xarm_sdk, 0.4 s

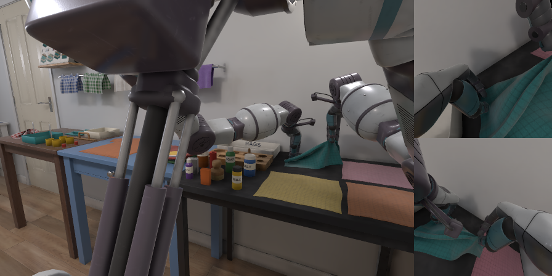R 838 -201 911, 4 -1 -100, 100 0 4, 0, tips 22 51 152, 31 68 154, 6 63 153. L 893 -46 801, 0 -1 -100, -100 0 0, 13, tips 21 -40 153, 30 -73 154, 6 -73 154. Base. Camera -241 -165 1120, 86 46 -21, 47 -88 -1
right.set_servo_cartesian([837.9, -200.8, 910.9, 177.6, 0.4, 89.8])
right.set_gripper_position(0)
right.move_thumb(22.0, 50.7, 152.1)
right.move_index(31.0, 68.1, 154.1)
right.move_middle(6.1, 63.5, 152.7)
left.set_servo_cartesian([892.6, -46.1, 800.7, -179.9, -0.3, -90.0])
left.set_gripper_position(94)
left.move_thumb(21.5, -39.6, 153.3)
left.move_index(29.9, -73.3, 153.8)
left.move_middle(5.9, -73.1, 154.1)
base.move(0.0, 0.0, 0.0)

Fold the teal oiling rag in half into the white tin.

right.set_servo_cartesian([839.0, -200.9, 910.2, 177.6, 0.4, 89.8])
right.move_thumb(25.1, 76.3, 141.1)
right.move_index(29.2, 50.1, 146.1)
right.move_middle(5.9, 59.1, 149.6)
left.set_servo_cartesian([910.8, -43.5, 798.0, -179.6, -0.2, -89.9])
left.set_gripper_position(3)
left.move_thumb(21.6, -42.4, 153.1)
left.move_index(29.9, -73.9, 154.3)
left.move_middle(5.9, -73.5, 154.5)
